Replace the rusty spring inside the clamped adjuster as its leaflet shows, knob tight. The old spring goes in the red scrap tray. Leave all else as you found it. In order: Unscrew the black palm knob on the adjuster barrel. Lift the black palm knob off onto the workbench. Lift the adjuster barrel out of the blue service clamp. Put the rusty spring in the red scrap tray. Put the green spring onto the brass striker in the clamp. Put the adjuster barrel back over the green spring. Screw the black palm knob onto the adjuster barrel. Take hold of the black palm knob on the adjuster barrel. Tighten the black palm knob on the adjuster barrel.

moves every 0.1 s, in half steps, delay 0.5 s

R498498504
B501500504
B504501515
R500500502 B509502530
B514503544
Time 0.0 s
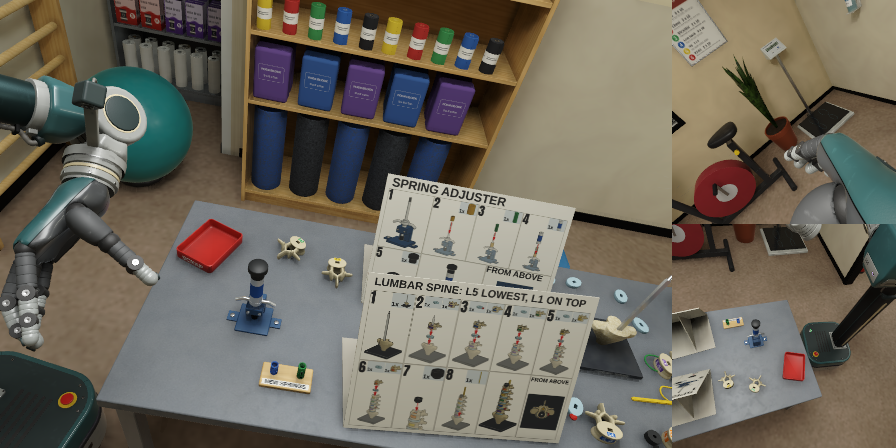C542 R454602322561542433423511437096t515488623i521606624m504606625r487607622l472604602e386546328

B517504555
B519506563
B521506569
B521506572
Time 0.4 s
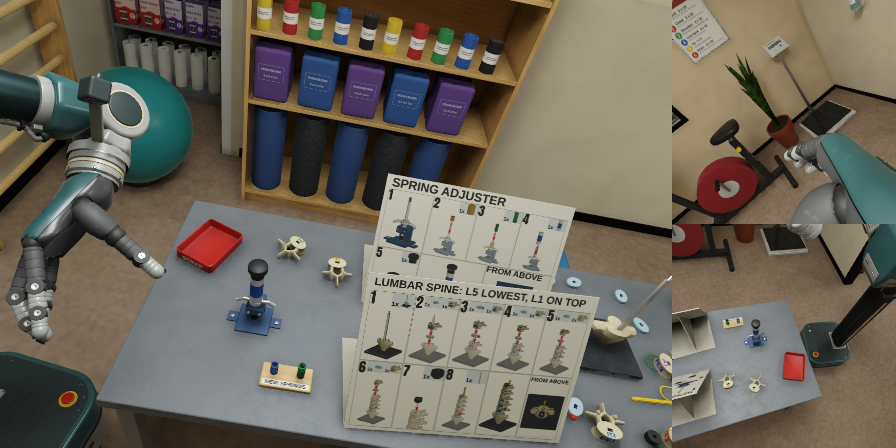C542 R458601327564542436426512433096t515488623i521606624m504606625r487607622l472604602e391546331

B521506571
B520506567
B518505560
B515504551
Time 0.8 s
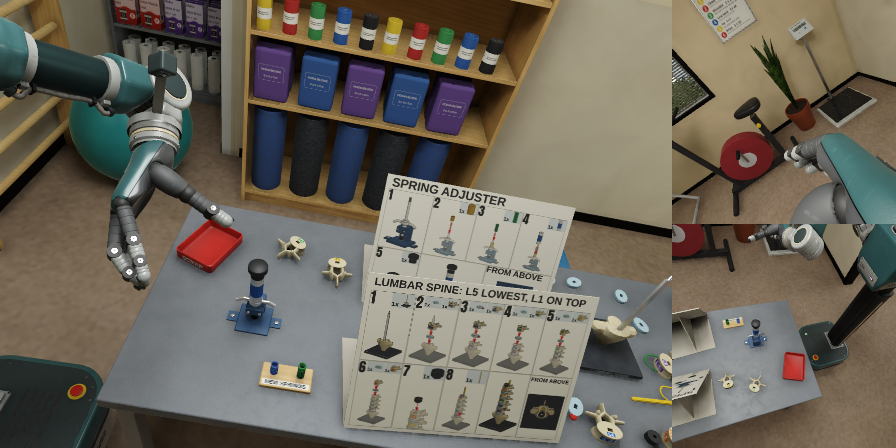C542 R475602354575542449440511421096t515488623i521606624m504606625r487607622l472604602e408546345

B511503539
B507502525
B503501511
hold
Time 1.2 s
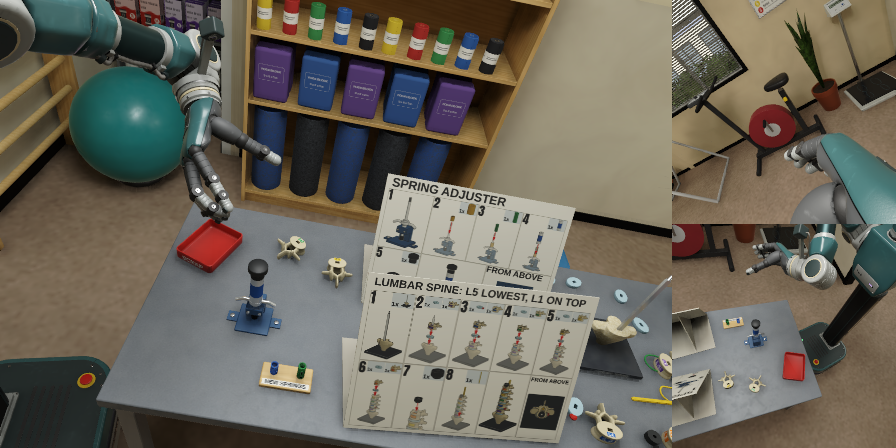C542 R488602386584542465457511410096t515488623i521606624m504606625r487607622l472604602e424546363

hold
hold
hold
hold
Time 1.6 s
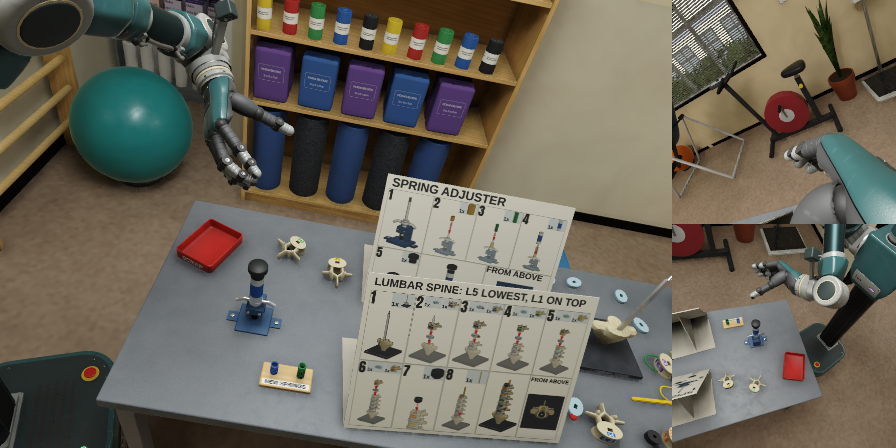C542 R490602400587542472465511407096t515488623i521606624m504606625r487607622l472604602e429545371

hold
hold
hold
Rr500499500
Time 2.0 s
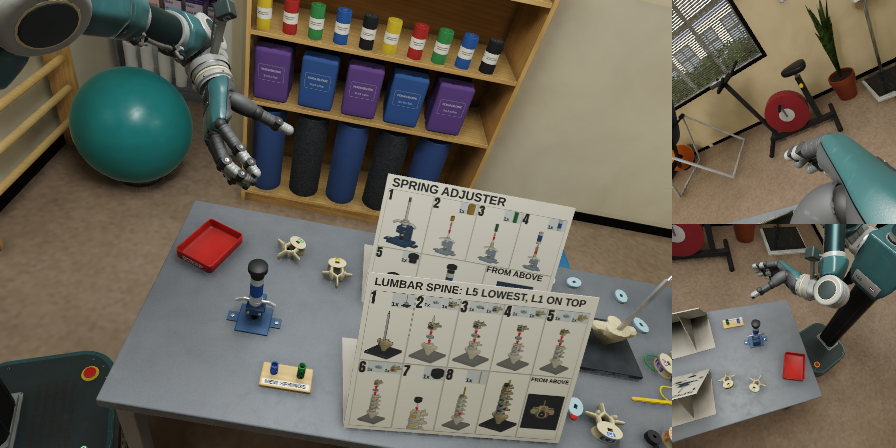C542 R490602399587542472465511407096t515488623i521606624m504606625r487607622l472604602e429546371

Ri501500500m501500500r500482501l500495503
Ri502500500r501452490l503467506
Ri502500500m502500500r502439461l507440489
Rr502459450l507445459
Rr501485464l502474455
Rr501498482l501496474
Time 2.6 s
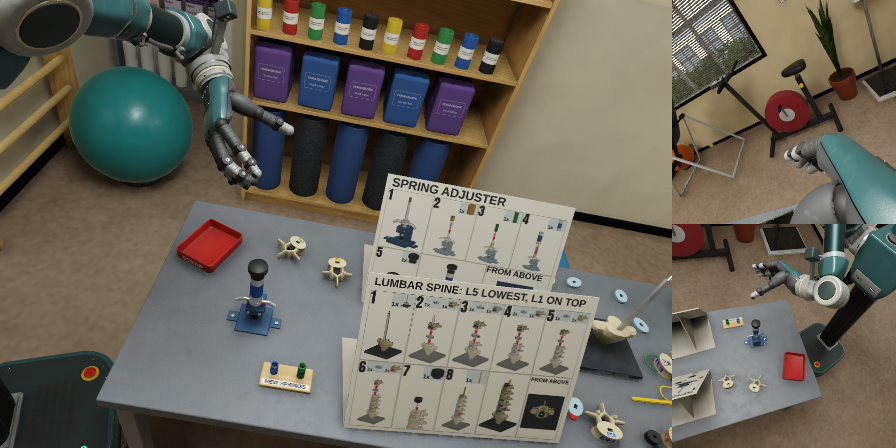C542 R490602399587542472465511407096t515488623i521606624m504606625r487601622l472603603e429546371

Rl500501491
R498502502t500502501i500495501m500498500r500500495l501500496
R496514501505502509500t500507501i500489501m500492500
R496530500509504521500t500511501i500486501m500488500
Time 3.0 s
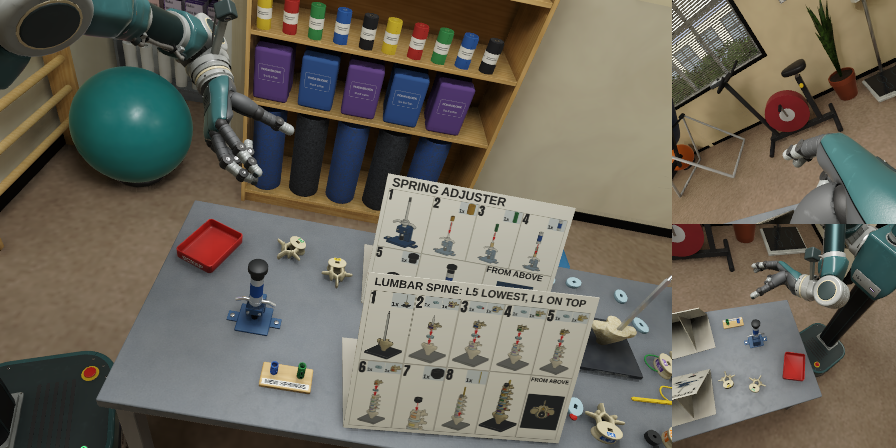C542 R490602399587542472465511407096t515488623i523606624m506606625r490540574l479538570e429546371

R498548498514508534500t500513501i501488500m500488500
R499562496519510541500t500512500i501489500m500488500
R499568496521510545500t500512500i500496500m500488500
R497570496520510547500t500505500i500496500m500495500
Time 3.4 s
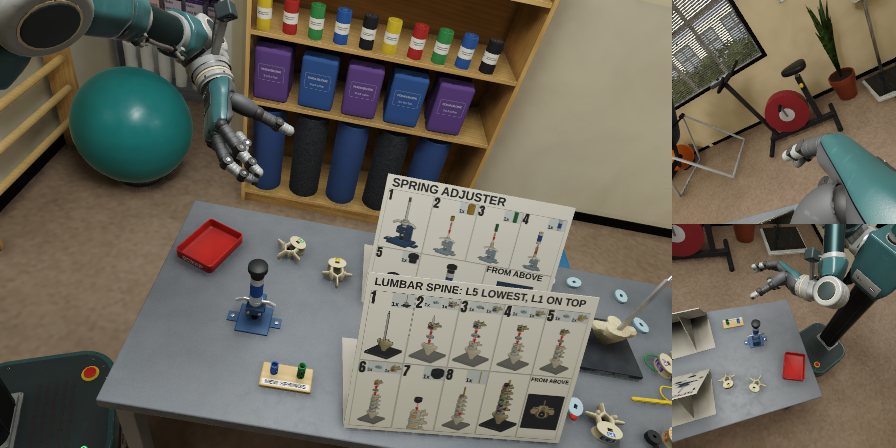C542 R490603399585544473464512407095t515491624i523599625m506603625r490540566l479539560e430546371

R497572496523510545500t500505500i500496500m500495500
R499572496523510545500i500499500m500498500
R499572496520510547500t501517498i499493499m500491498r500501498l500500498
R499572494521510545500t500501500i500499500m500499500r500501500l500500499
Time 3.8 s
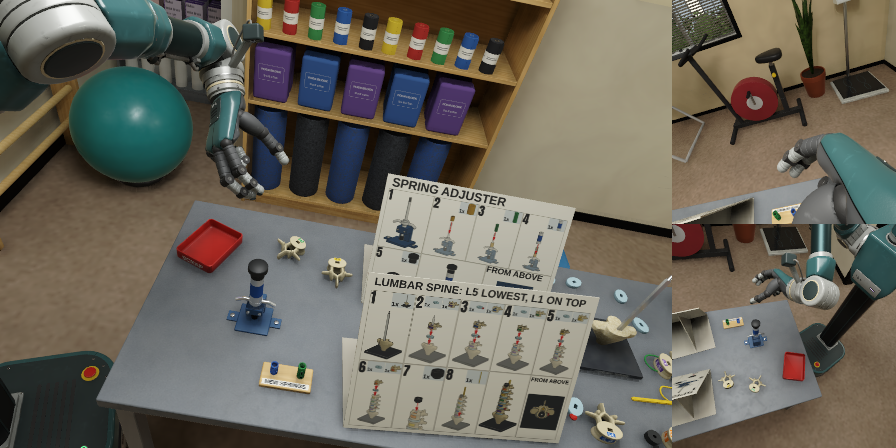C542 R490615399570567474456512411067t515505625i524585626m506589625r490540566l479539560e435551368

R499572494521510543500r500500501
R499568494521508543500l500500501
R499554496516506534500e523552497
R498538498511506524500
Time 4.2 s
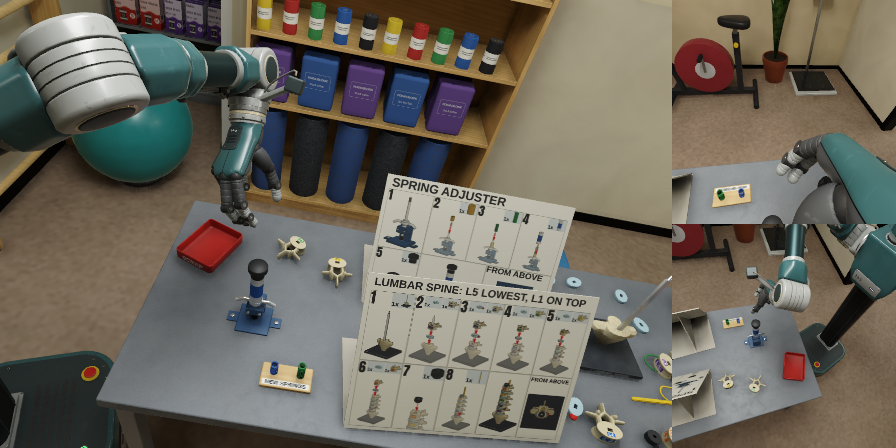C542 R489634398536592484444508417051t516515624i524581625m506581625r490540565l479539559e446565361

R496518501
R498506502501500504500
hold
hold
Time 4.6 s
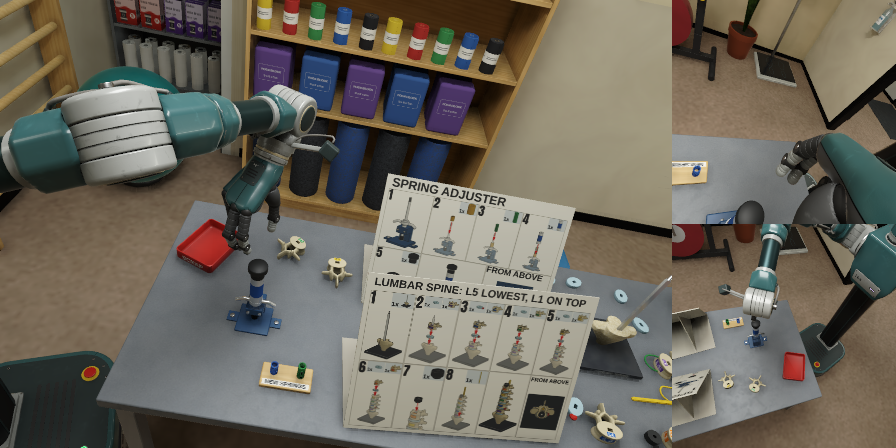C542 R488649397505600497437501422054t515512624i524581626m506582625r490540566l478539559e453578358

hold
hold
R496498501
R494498501
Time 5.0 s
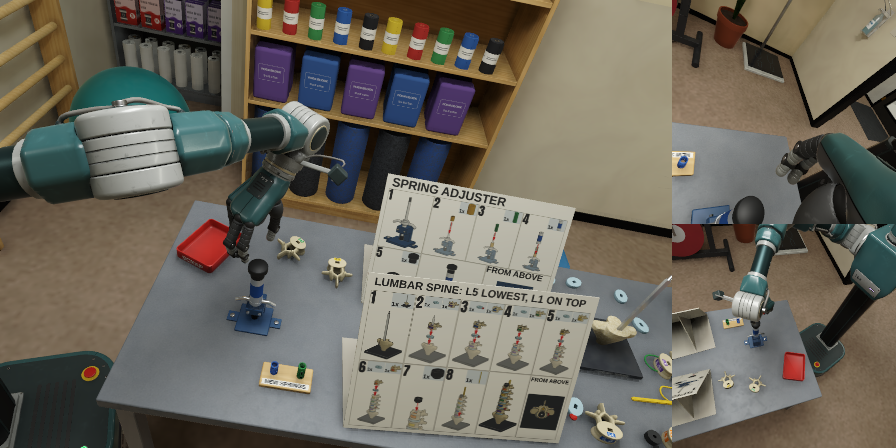C542 R488651397500600500437500423055t515512625i524581626m506582625r490540566l478539560e454580358

hold
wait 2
R500506502500528498500t500502500i500499500m500499500
R502516500500558498500t500510499i500496499m500496499r500500499l501500499
R502520498500580500500t500503500i500498500m500498500r501500500l501500500
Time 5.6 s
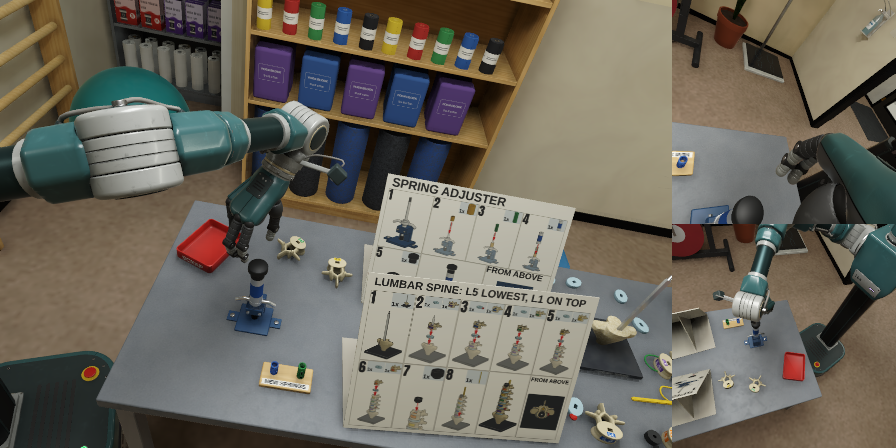C542 R488651397500600500437500423055t515512625i524581626m506582625r490540566l478539560e454580358

R502520498500594500500t500507500i500496500m500496500r500500499
R500522500500598500500t500497500i500501500m500500501r500500501e505522460
R500526500502600500500i500501500e503524442
R500528500502600500500m500501500e499530423
R500528498502600500500e493534408
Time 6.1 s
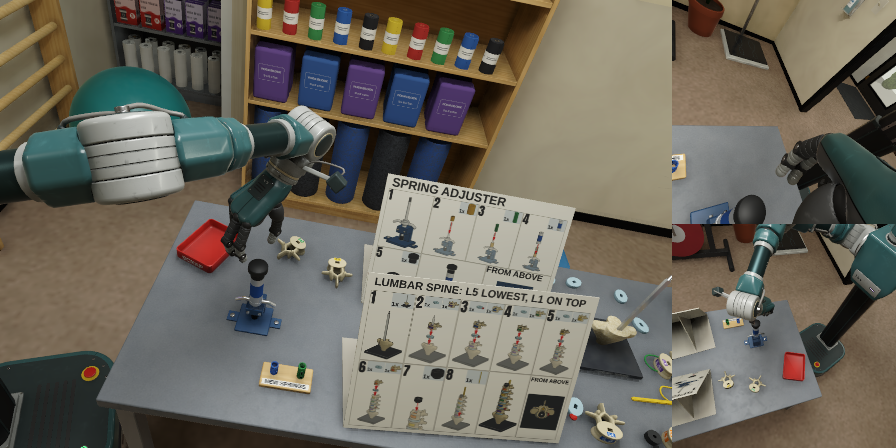C542 R488654397501600500417500444047t515517624i524579625m506579625r490540566l479539559e455584356

R498522500502600498500e484518405
R496516501502598498500
R496512503502586500500
R496510503502568500500
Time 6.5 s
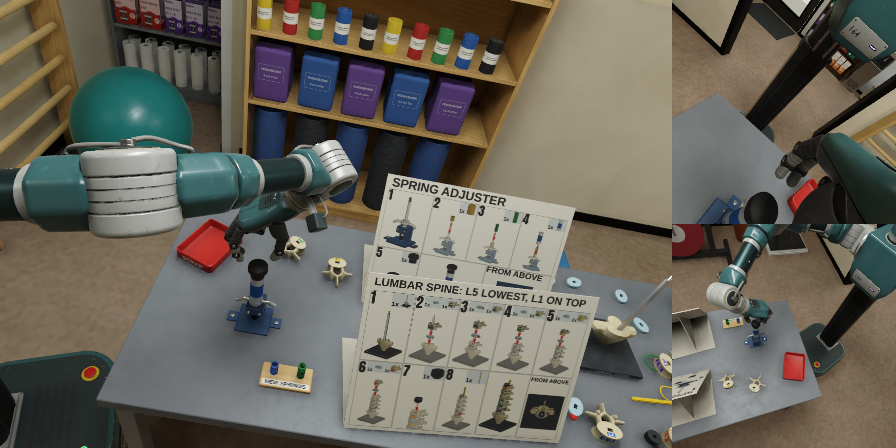C542 R489658397500600500400500506047t515517624i524578625m506578626r490540566l479539560e456588348

R498506502500538498500e486502466
R498502502500512498500
R498500502
hold
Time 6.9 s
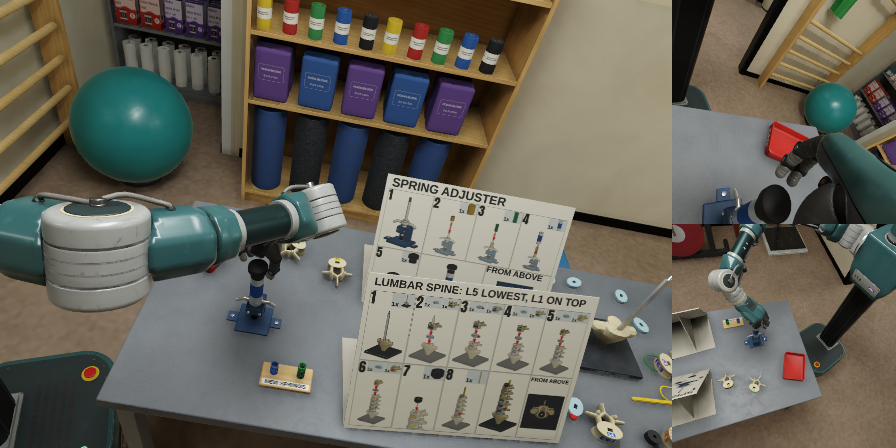C542 R489664396500600500437500578049t515515624i524579625m506579625r490540566l479539560e451591325

hold
hold
Rt500505500i500495500m500495500
hold
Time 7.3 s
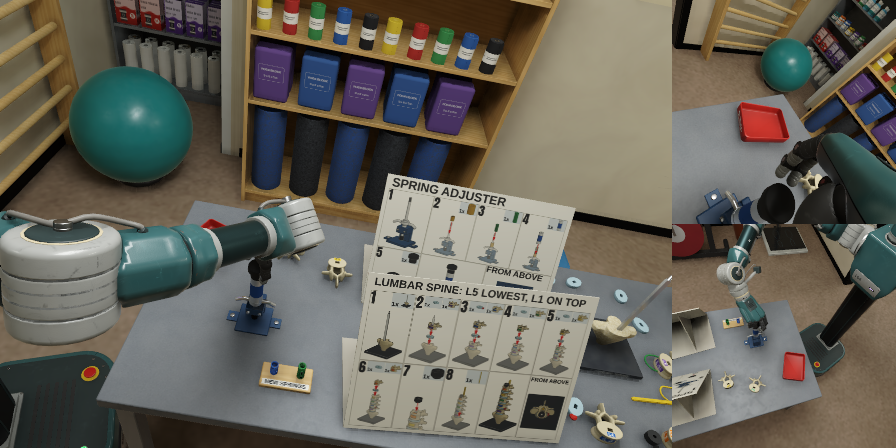C542 R489666397500600500458500591049t515515624i524579625m506579625r490540566l479539560e450591321

Rt500505500i500495500m500495500
Rt500504500i500495500m500495500
Rt500503500i500495500m500495500
Rt500503500i500495500m500495500
Rt500504500i500495500m500499500
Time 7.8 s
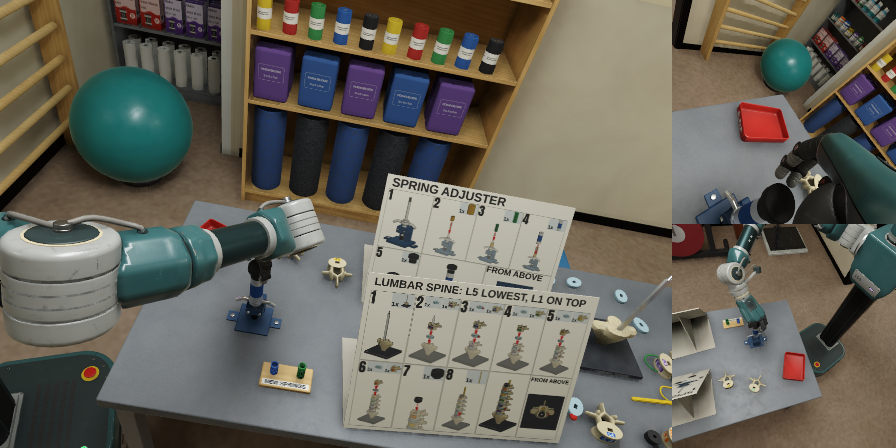C542 R489666396500600500457500590042t515518624i524575625m506575625r490540566l479539560e449591321

Rt500501500i500499500m500499500
Rt501516496i499493498m500492497r500500498l500500499
Rt503530490i498485495m500484494r500500497l500500497
Rt503535486i497482494m499482492r500500497
